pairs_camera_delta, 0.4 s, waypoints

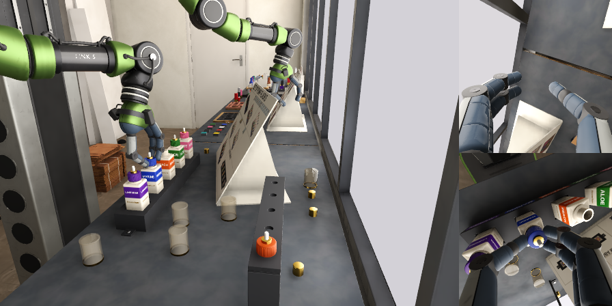R -199 14 773, 14 85 52, 41 -52 75, 19, tips 0 -18 144, 12 19 146, -12 17 146. L 243 -212 1243, 36 91 23, -93 34 12, 40, tips 0 29 146, 12 -28 147, -12 -28 147. Base. Camera 377, -2 -95 -32

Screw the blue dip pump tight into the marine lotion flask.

R: position x=-1 y=+0 z=+2 rotation rx=+1.7 ry=+56.0 rz=+19.2 grip=-15 thumb thumb_x=+0 thumb_y=+22 thumb_z=-10 index index_x=+0 index_y=-20 index_z=-8 middle middle_x=+0 middle_y=-17 middle_z=-7 | L: position x=+0 y=+0 z=+0 grip=+1 thumb thumb_x=+0 thumb_y=+0 thumb_z=+0 index index_x=+0 index_y=+0 index_z=+0 middle middle_x=+0 middle_y=+0 middle_z=+1 | base forward=+0 left=+0 turn_left=+0.0
